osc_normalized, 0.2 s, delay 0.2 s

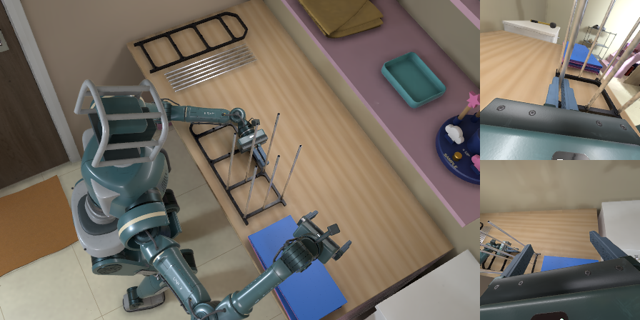R 513 -413 447, 74 36 -57, 44 -90 0, 110. L 527 17 73, 19 -97 -17, -98 -19 0, 7. Base. Camera 8 -785 1728, 23 44 -87, 94 -32 8

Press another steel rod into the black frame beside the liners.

[0.000, 0.000, 0.000, 0.000, 0.000, 0.000, -1.00, -0.001, -0.005, -0.051, 0.000, 0.000, 0.000, 1.00, 0.000, 0.000, 0.000]
